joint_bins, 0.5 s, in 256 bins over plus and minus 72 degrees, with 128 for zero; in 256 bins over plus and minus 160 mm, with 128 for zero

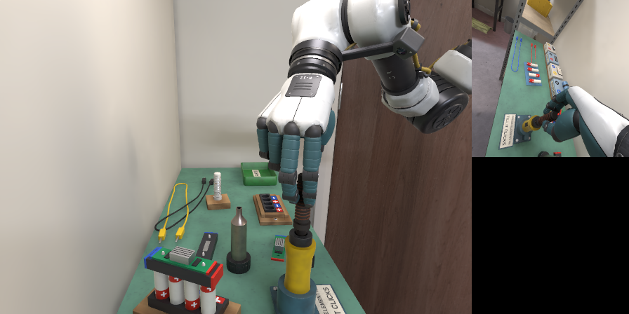R joints 10 33 111 47 -82 -16, 469 -314 976, 0 0 -100, 87 50 0, 10, tips 15 34 124, 24 59 125, 5 59 125, -10 40 60, -21 40 54. Torso joints 441. Base. Camera 707 -95 1103, -52 -81 -27, -84 54 1

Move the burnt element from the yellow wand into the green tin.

122 130 147 101 122 148 0 127 121 131 129 131 129 128 132 130 128 129 126 127 129 126 128 128 128 128
